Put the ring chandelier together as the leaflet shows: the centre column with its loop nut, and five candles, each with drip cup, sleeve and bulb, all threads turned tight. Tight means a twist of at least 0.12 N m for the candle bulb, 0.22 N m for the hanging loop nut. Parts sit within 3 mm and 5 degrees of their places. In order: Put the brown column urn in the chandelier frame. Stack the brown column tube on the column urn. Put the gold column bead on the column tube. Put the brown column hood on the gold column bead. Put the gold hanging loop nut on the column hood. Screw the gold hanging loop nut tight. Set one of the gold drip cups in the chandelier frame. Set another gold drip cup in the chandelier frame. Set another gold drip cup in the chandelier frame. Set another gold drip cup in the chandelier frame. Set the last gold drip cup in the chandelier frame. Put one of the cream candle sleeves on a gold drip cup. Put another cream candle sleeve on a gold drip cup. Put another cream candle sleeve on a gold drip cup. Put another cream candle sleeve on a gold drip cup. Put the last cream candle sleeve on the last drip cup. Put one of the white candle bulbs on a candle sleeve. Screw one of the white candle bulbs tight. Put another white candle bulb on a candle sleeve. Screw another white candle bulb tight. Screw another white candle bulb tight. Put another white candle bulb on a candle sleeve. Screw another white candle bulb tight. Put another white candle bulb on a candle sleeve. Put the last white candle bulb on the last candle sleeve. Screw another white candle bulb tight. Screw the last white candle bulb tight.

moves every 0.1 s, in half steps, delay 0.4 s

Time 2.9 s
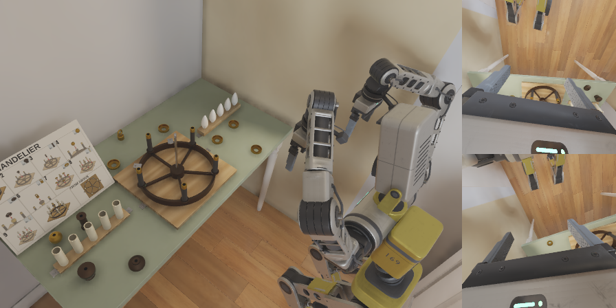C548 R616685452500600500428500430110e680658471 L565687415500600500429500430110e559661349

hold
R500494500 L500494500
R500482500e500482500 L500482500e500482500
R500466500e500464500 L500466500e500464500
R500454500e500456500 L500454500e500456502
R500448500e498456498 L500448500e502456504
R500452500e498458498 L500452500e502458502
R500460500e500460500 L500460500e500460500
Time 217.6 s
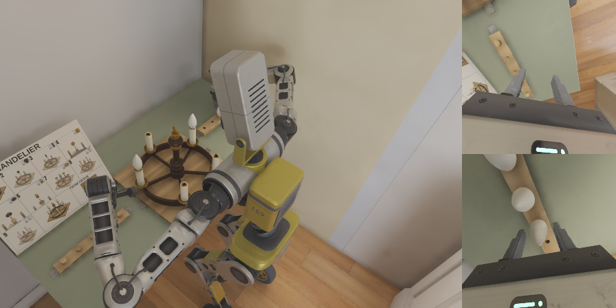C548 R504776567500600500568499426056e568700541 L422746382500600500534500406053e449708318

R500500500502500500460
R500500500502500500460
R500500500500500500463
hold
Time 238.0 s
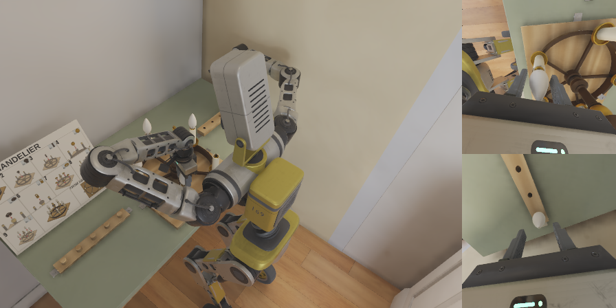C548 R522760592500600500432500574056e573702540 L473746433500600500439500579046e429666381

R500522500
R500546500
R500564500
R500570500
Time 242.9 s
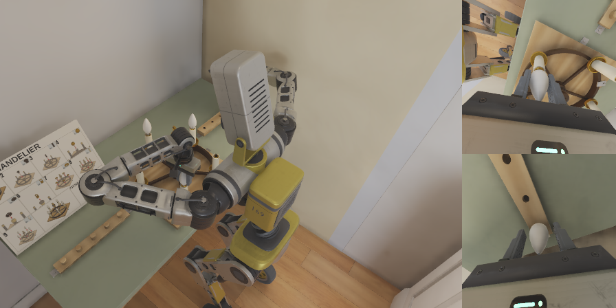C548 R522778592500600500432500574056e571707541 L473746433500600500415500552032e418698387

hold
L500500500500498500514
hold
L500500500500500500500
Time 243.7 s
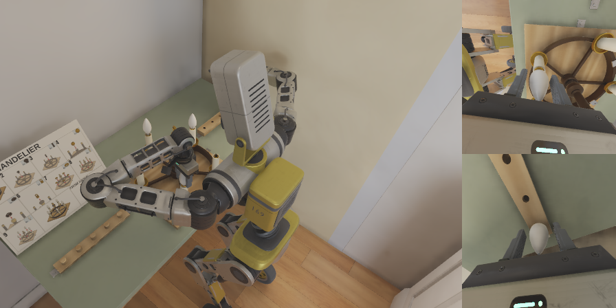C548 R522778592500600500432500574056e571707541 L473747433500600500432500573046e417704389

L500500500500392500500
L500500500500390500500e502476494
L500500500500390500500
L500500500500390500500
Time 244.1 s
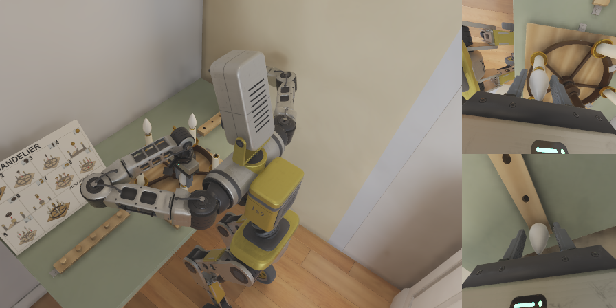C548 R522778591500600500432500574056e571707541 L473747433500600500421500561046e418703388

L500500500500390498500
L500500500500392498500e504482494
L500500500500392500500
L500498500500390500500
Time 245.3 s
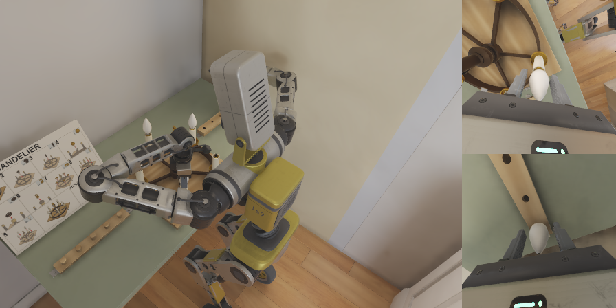C548 R522778592500600500432500574056e571707541 L473747433500600500527500404046e419691385

L500500500500390500500
L500500500500390500500
L500500500500390500500
L500500500500392500500e512472497
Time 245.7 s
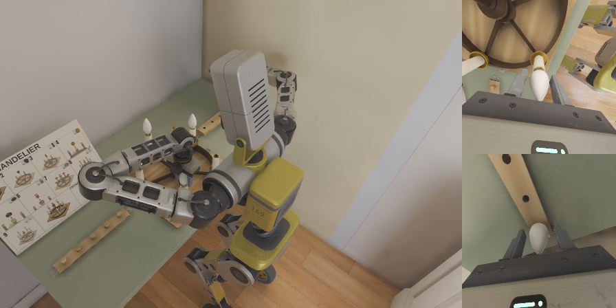C548 R522778592500600500432500574056e571707541 L473747433500600500590500456046e420687384

L500500500500392500500
L502500500500390500500
L500500500500390500500
L500500500498390500500
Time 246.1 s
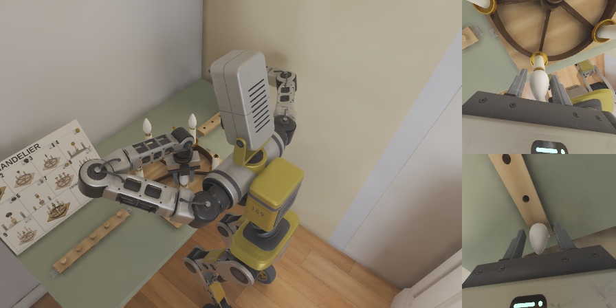C548 R522778591500600500432500574056e571707541 L473747433500600500593500537046e421682383

L500500500500390500500e516470499
L500500500500398500500
L500498500500424500500
L500498500500450500500
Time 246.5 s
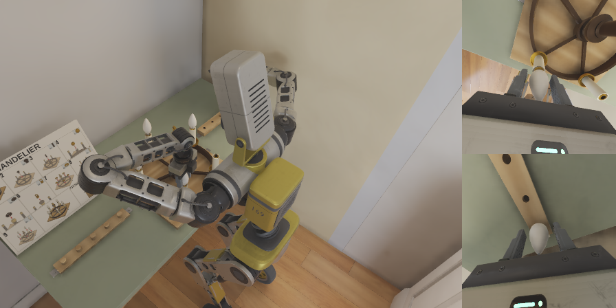C548 R522778592500600500432500574056e571707541 L473747433500600500535500594046e424677382

L500500500500460500500
L500500500500462500500e512482499
L502500500500464500500e536444497
L500500500500470500500e556422498
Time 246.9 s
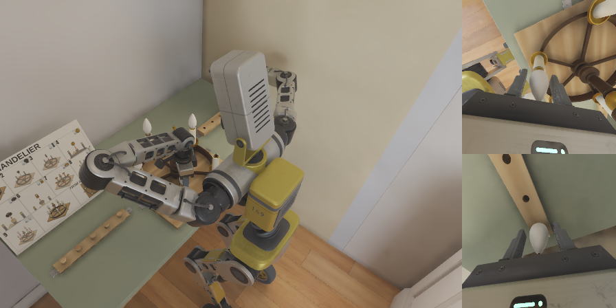C548 R522778591500600500432500574056e571707541 L473747433500600500463500593046e426671382

L500500500500484500500
hold
L498500500
hold
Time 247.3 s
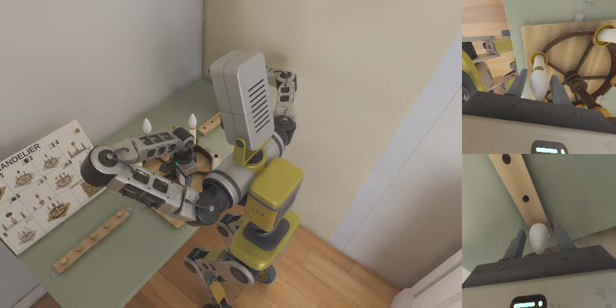C548 R522778591500600500432500574056e571707541 L473747433500600500438500578046e430665382

L500500500500500500460
L500500500500500500460
L500500500500500500460
L500500500500500500490
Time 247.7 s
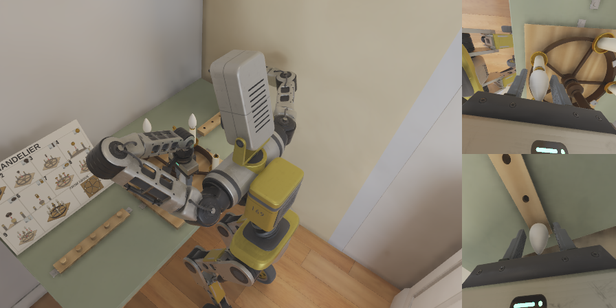C548 R522778591500600500432500574056e571707541 L473747433500600500432500573046e435659381

L500500500500522500490
L500500500500564500490e488516501
L500500500500596500500
L500500500500606500500
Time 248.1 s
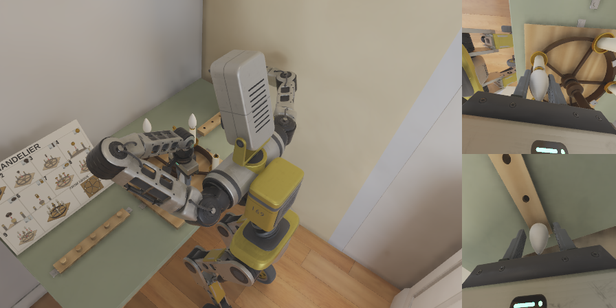C548 R522778591500600500432500574056e571707541 L473747433500600500432500573033e435659381

L500500500500606500500
L500500500500606500500e482526501
L500500500500608500500
L500500500500608500500
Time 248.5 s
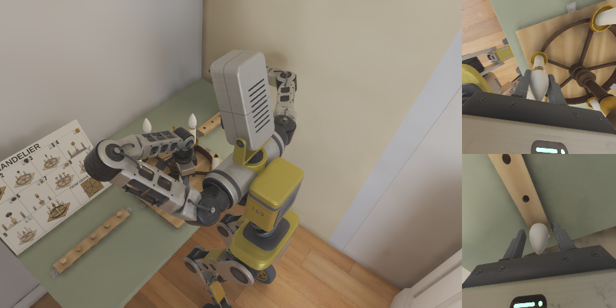C548 R522778592500600500432500574056e571707541 L473747433500600500468500595033e432662381

L500500500500608500500
L500500500500608500500e488524503
L500500500500606500500
L500500500500606500500
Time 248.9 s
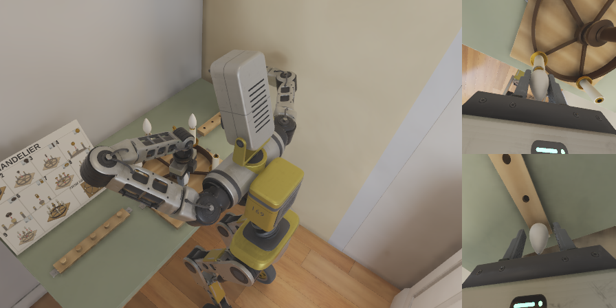C548 R522778592500600500432500574056e571707541 L473747433500600500548500588032e428669382

L500500500500608500500e490522503
L500500500500608500500
L500500502500608500500
L500500502500608500500e492520505
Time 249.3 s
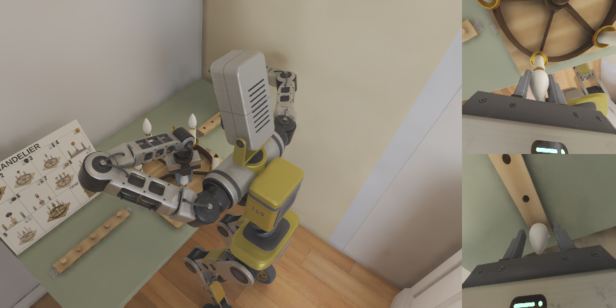C548 R522778592500600500432500574056e571707541 L473747433500600500597500525032e424675382

L500500500500608500500
L500500500500606500500
L500500500500606500500e492520503
L500500500500608500500
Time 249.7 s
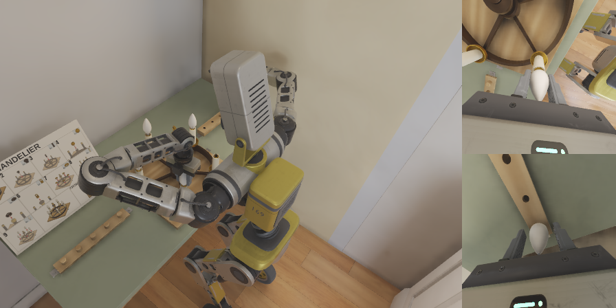C548 R522778591500600500432500574056e571707541 L473747433500600500584500446032e422681383

L500500500500608500500
L500500500500608500500e494518502
L500500500500608500500
L500500500500606500500
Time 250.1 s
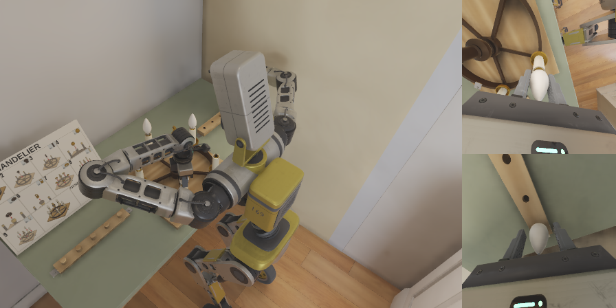C548 R522778592500600500432500574056e571707541 L473747433500600500518500402032e420685384

L500500500500606500500e496516502
L500500500500608500500
L500500500500608500500
L500500500500608500500e498516504
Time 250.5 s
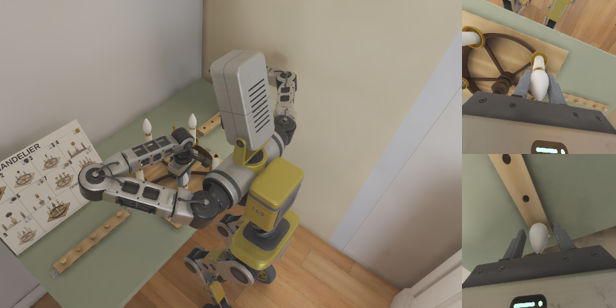C548 R522778592500600500432500574056e571707541 L473747433500600500440500420032e419690385

L500502500500608500500
L500502500500608500500
L500502500500592500500
L500502500500564500500e499528508
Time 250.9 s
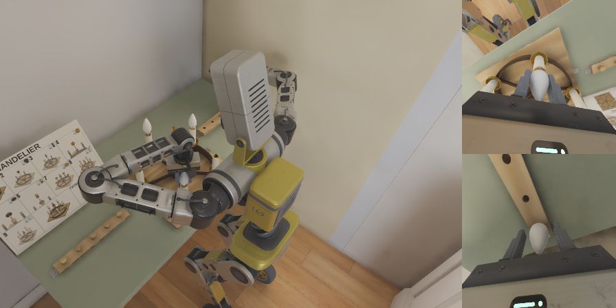C548 R522778592500600500432500574056e571707541 L473747433500600500401500489032e418694386

L500500500500538500500e499546514
hold
hold
hold
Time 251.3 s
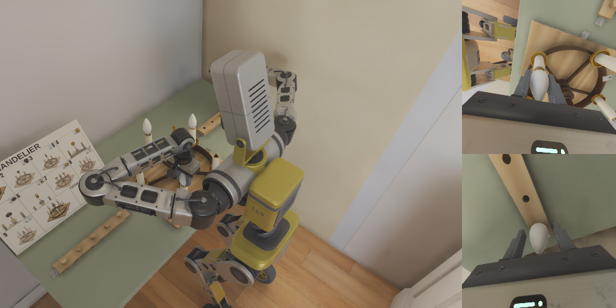C548 R522778591500600500432500574056e571707541 L473747433500600500421500561032e418698387

R500500500500500500460 L500500500500504500524
R500500500500500500460
R500500500500500500460
hold
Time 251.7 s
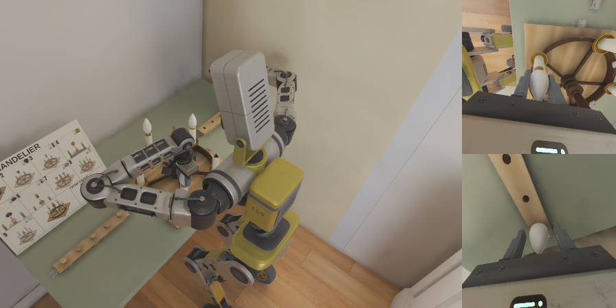C548 R522778591500600500432500574056e571707541 L473747433500600500431500573032e417704388

R500486500500498500500 L500488500
R502460496500496500500 L500462500500498500500
R504444478500480500500 L496438498500482500500
R512448441500452498500 L491428493500452500500
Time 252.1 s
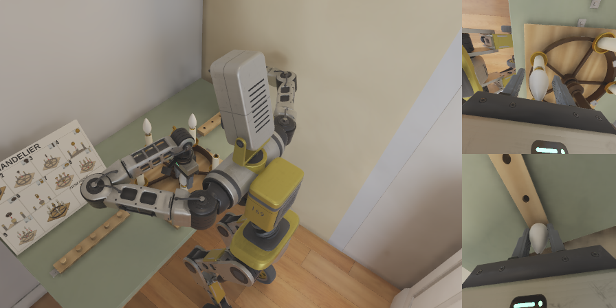C548 R522778591500600500432500574033e571707541 L473747433500600500432500574056e417704388

R518456414500432498500 L487426491500432500500
R517462406500424500500 L487426491500426500500
R509464403498422500500 L485430491498424500500
R501466400498422498500 L486438495498422500500e514444471
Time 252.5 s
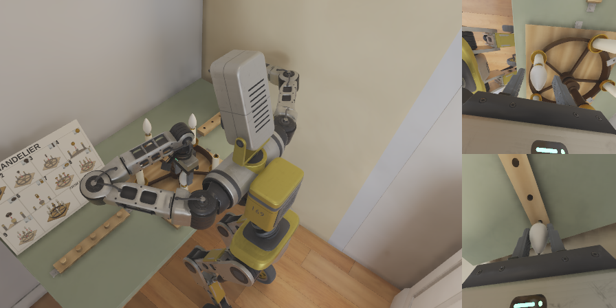C548 R523771589500600500427500569033e575705540 L472739433500600500428500570056e418700388

R491466398498422498500 L484446499500422500500e519438462
R482468397498424498500 L482456505500424500500e520446466
R474468398498426498500 L483470511500424500500e517460481
R470470398498426498500 L481482519500424500500e512474493
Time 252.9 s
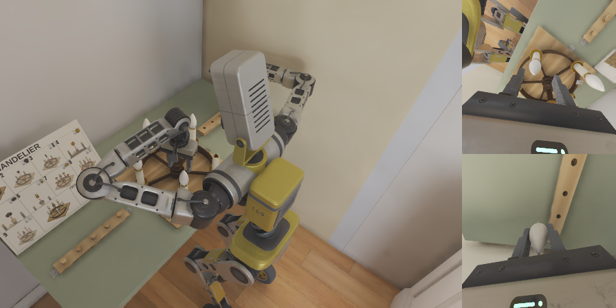C548 R526762570500600501402500520033e590705535 L470723431500600500402500522056e419688383

R468470398498426500500 L480490524500424500500e510480499
R468470396498426500500e471476512 L478496528500424500500e508482501
R470470396498426500500 L478498528500424500500e508484505
R470470396498428498500 L480498528500424500500e508484505
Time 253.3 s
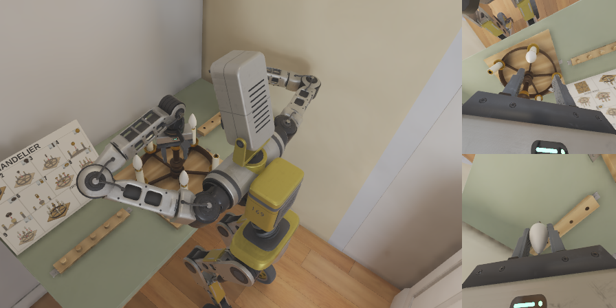C548 R523755547500600501407501463033e593705533 L466713432500600500407500463056e423677377

R468472396498428498500 L480498528502424502500e511482507
R468470396498426500500 L478500530502424502500e511482507
R468470396498426500500 L478500528500424500500e511482509
R468470396498426498500 L480498528500424500500
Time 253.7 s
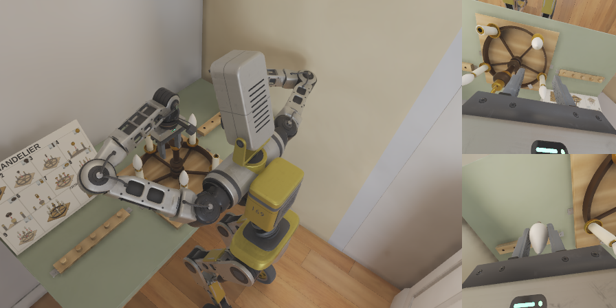C548 R516748525500600501441501419033e587700536 L461712438500600499443500418056e425673377

R468472398498426498500 L480498528500424500500
R471476404498424500500 L478500528500424500500
R476482414498422500500e411466484 L478500530502424500500e513482511
R483492427498422498500e422474482 L480498530502424502500
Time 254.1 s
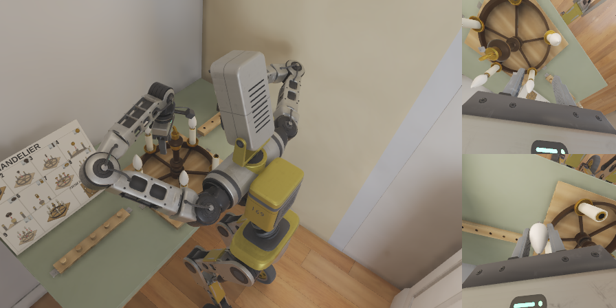C548 R510741502500600501493501400033e571692539 L457712444500600500498500400056e428669379

R488498445498430498500 L482498525500430502500
R491504465498446500500 L485500519500446500500
R494506476498460500500e464526501 L489500515500458500500
R496506478500464498500e442570504 L491498515500460500500
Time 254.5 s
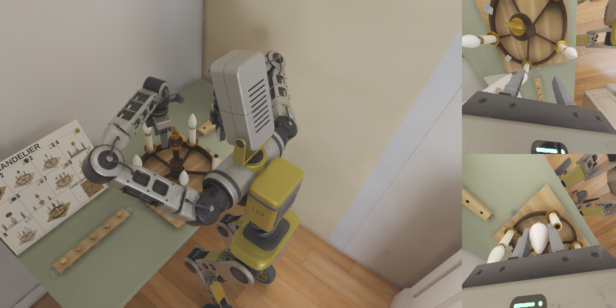C548 R504736482500600501549501413033e549683537 L452712450501600500554499416056e430665382

R497512484500472500500e440596504 L487498519500452500500
R497522492498484500500e466576502 L482500523500438500500
R500522496e486542501 L480500528500428502500
R500516498e494516500 L480498528500424502500e510494521
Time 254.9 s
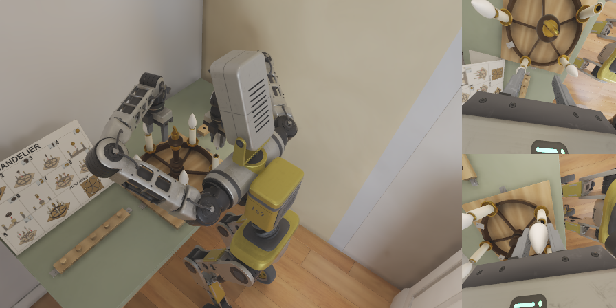C548 R502736473500600500581500442033e538684535 L448711455500600500585500447056e432662385

R500510500 L478498528502424500500e508494522
L478500528500424500500
L480498528500424500500
L480500528500424500500
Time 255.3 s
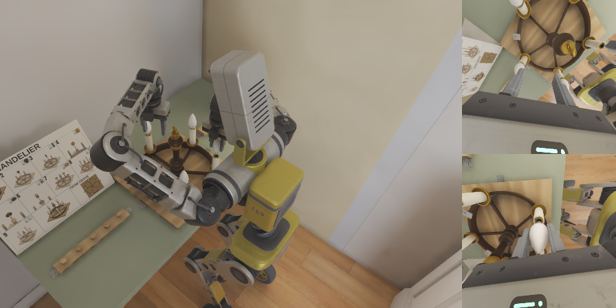C548 R501740471500600500589499454033e530699536 L445711460500600499599500490056e435660389

R500500500 L480502528500424500500
L482504529500424502500
L486508529500424502500e522490528
L488510529500424500500e522492528
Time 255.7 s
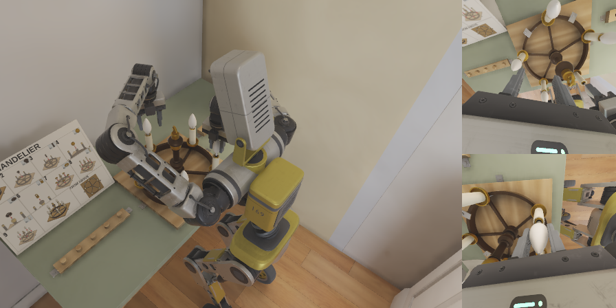C548 R501741471500600500589500454033e530700536 L440711466500600500588500547056e437658394

R500500500 L490514529500424500500
L490518527500424500500
L492520527500424500500
L492518529500422502500
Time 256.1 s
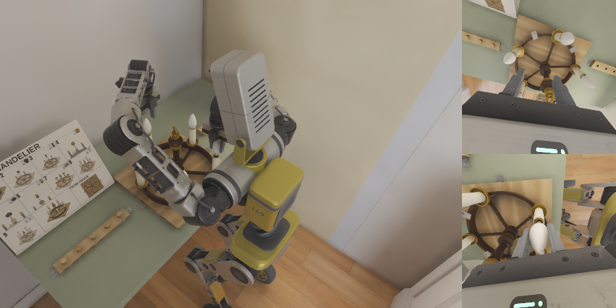C548 R501741471500600500589500454033e530700536 L436712472500600500547500588056e441657401

L492518529500422502500e498518526
L492520529502424500500e494524525
L492520527500424500500e496524526
L494518527500424500500e502520528
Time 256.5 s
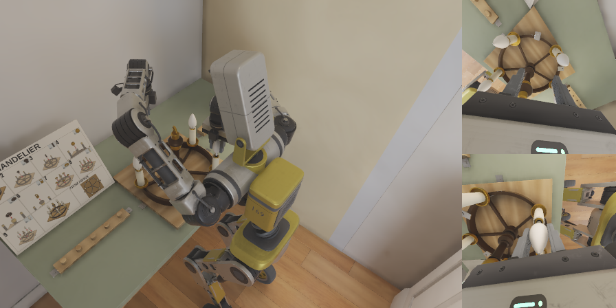C548 R501741471500600500589500454033e530700536 L434715479501600500491500600056e445657408

L492520527500424500500
L492520527500424500500
L492518529500424500500
L492520529500424500500
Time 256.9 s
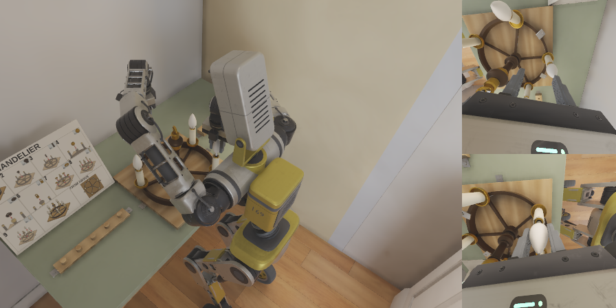C548 R501741471501600500589499454033e530700536 L432720485500600500437500577056e445661414

L494532525500430500500
L495552520500444500500e512516527
L497566514500462500500e518510525
L498568506500482502500e513508517
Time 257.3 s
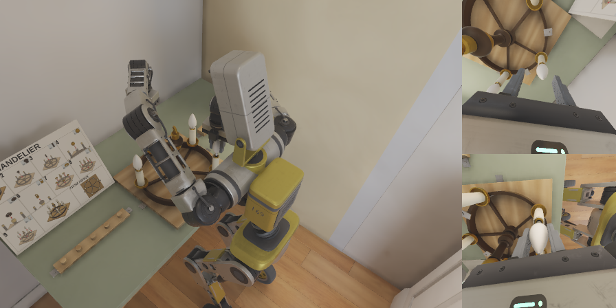C548 R501741471500600500589500454033e530700536 L430724491500600500404500529056e447665421

L498560500e503512510
L500546500e498512506
L500530500e498508504
L500514500e500502502
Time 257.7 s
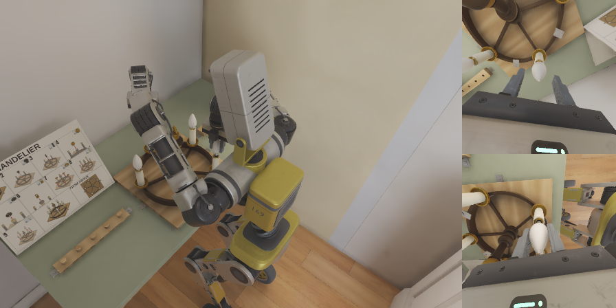C548 R501741471500600500589500454033e530700536 L429734496501600500401501487056e450669428

L500504500
hold
hold
L500500500
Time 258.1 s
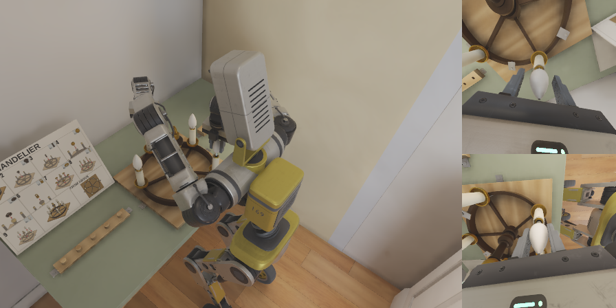C548 R501741471500600500589499454033e530700536 L429745496500600500401500485056e450671430

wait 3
R500504500
R500510500
R500512500
R500512500500498502500
R500510500
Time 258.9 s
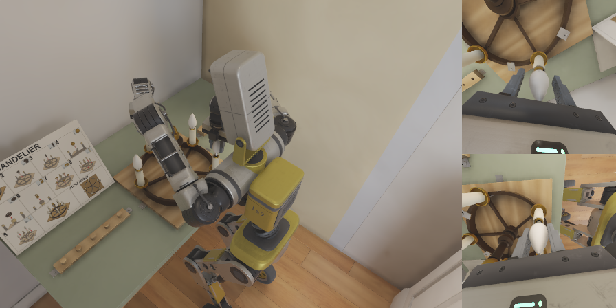C548 R501741471500600500589500454033e530700536 L429745496500600500401500485056e451671430

R500508500
R500506500
hold
hold
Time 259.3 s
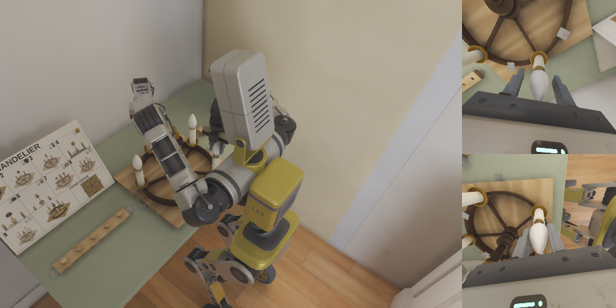C548 R501744471500600500589500455033e530702536 L429745496500600500401500485056e451671430

R500502500502500500500 L500500500500500500460
L500500500500500500460
L500500500500500500462
hold
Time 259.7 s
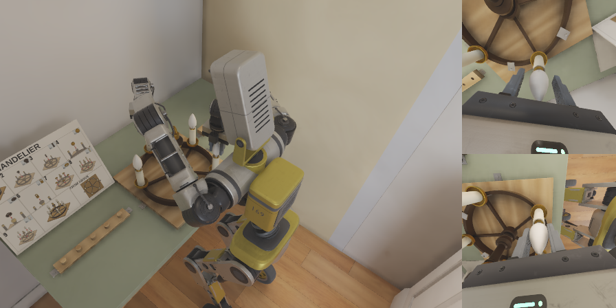C548 R501745471500600499589500455033e530702536 L429745496500600500401500485056e450671430

R500502500500524500500 L500500500500524500500e485508493
R500502500500566500500 L500498500500566500500e461524483
R500502500500594500500 L500498500502594500500e455530483
R502502500500602500500 L500498500502602498500
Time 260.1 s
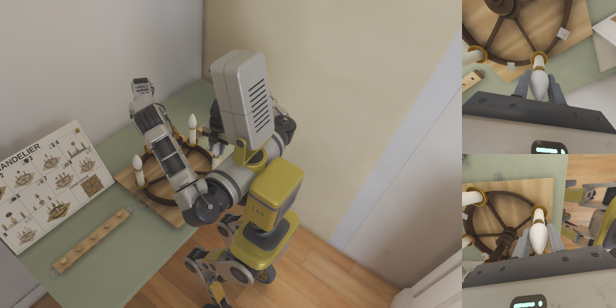C548 R501745471500600500589500455033e530702536 L429745496500600500401500485033e451671430

R502502500500604500500 L498498502500602498500e475528490
R502502500500604500500 L498498502500602500500
R502502500500604500500e506478500 L498498502502602500500
R502502500500604500500 L498498502500604500500
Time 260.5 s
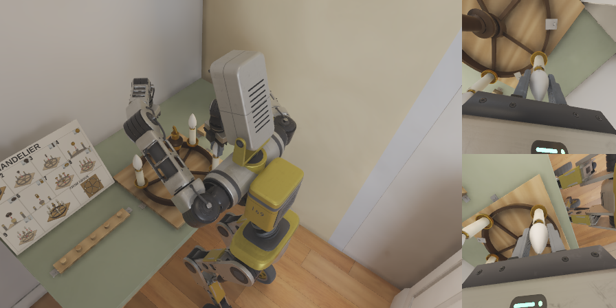C548 R501745471500600500555500416033e530700536 L429746496500600500407500537033e444675427

R502502500500604500500 L498498502500604500500
R502502500500602500500e506478498 L498498502500602500500
R502502500500602500500 L498498502500602500500
R502502500500602500500 L498498502500602500500
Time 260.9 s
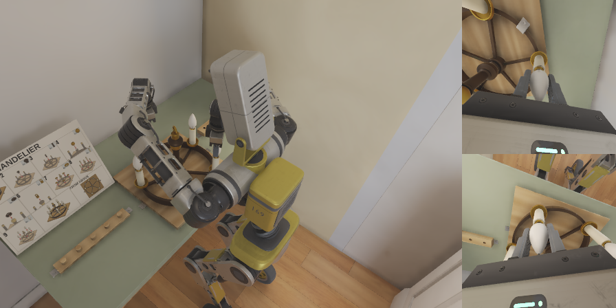C548 R501745471500600500479500402033e531696536 L429746496500600500460500592033e440679425

R502502498500604500500 L498498502500602500500
R500502498500604500500e506476498 L498498504500604500500
R500500498500602500500 L498498504500604500500
R500500498500602502500 L500498504500602500500
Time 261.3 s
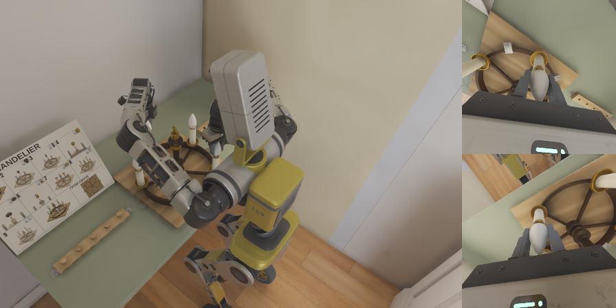C548 R501745471500600500416500445033e533692536 L429746496500600500537500593033e438682425

R500500498500604502500 L500498504500602500500
R500500498500604502500e508476497 L500498504500604500500
R500500498500602502500 L500498504502604500500
R500500498500602502500 L500498504502604500500
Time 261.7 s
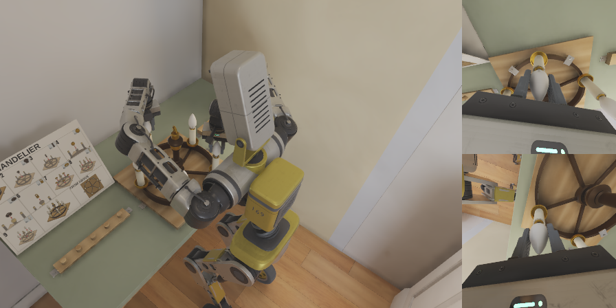C548 R501745471500600501402500521033e534688535 L429746496500600500592500539033e436685424

R500500500500602502500e507474491 L500498504502604500500
R500500500500604502500 L500498502502602500500
R500500500500604502500 L500498502502602500500
R500500500500602502500e505474490 L502498502502604500500e500500500
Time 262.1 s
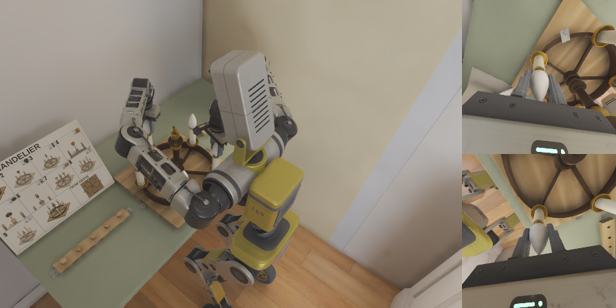C548 R501745471501600500445500584033e535683534 L429746496500600500593500462033e435688424

R500500500502602502500 L502498502502604500500
R500500500500602502500 L500498502500604500500
R500500500500602502500e507474487 L500498502500604500500
R500500500500602500500 L500498502502602500500
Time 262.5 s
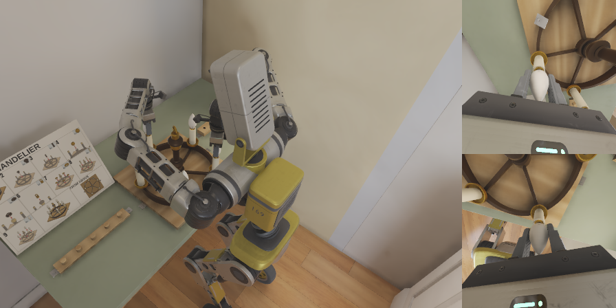C548 R501745471500600500521500598033e537679533 L429746496500600500539500408033e434690424

R500500500500604500500 L500498500500602500500
R500500500500604500500e507470483 L500498500500604500500
R500500500500590500500 L500498500500590500500
R500500500500566500500 L500498500500568500500
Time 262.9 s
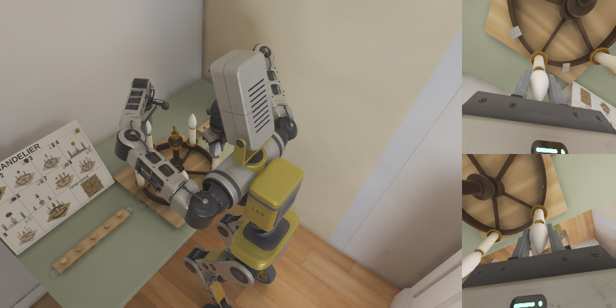C548 R501745471500600500584500555033e538673530 L429746496500600500462500408033e434691424

R500500500500552500500 L500498500500552500500
R500500500500548500500e505482488 L500498500500546500500
R502500500500542500500e514452467 L500498500500542500500
R500500500500524500500e514454467 L500498500500526500500
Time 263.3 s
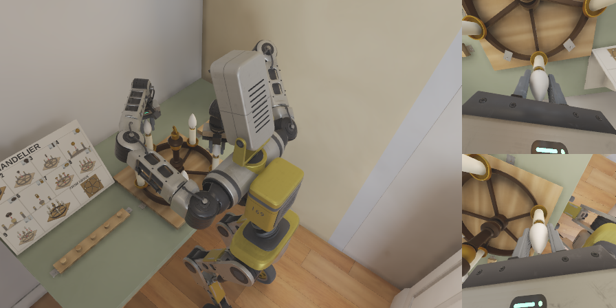C548 R501745471500600500599500487033e540667527 L429746496500600500411500455033e434693424

hold
hold
R502500500500500500513 L500498500500500500513
hold
